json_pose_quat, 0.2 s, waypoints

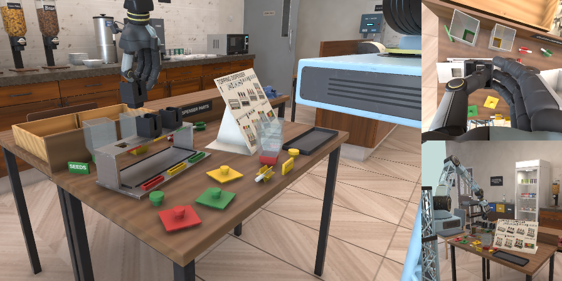R 706 306 279, 31 -6 -95, 34 -92 17, 0, tips 0 -12 175, 30 10 178, 0 9 177, -30 7 178. Base. Camera -181 686 409, 76 -56 -33, -59 -81 -1
{"arm": {"position": [0.706, 0.306, 0.279], "rotation": [0.060, 0.970, 0.184, 0.147], "gripper": 0.000, "thumb": [0.000, -0.012, 0.175], "index": [0.030, 0.010, 0.178], "middle": [0.000, 0.009, 0.177], "ring": [-0.030, 0.007, 0.178]}, "base": [0.000, 0.000, 0.000]}

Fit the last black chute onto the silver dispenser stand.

{"arm": {"position": [0.665, 0.352, 0.257], "rotation": [0.065, 0.971, 0.178, 0.148], "thumb": [0.000, 0.016, 0.159], "index": [0.030, -0.007, 0.170], "middle": [0.000, -0.004, 0.171], "ring": [-0.030, -0.008, 0.170]}}
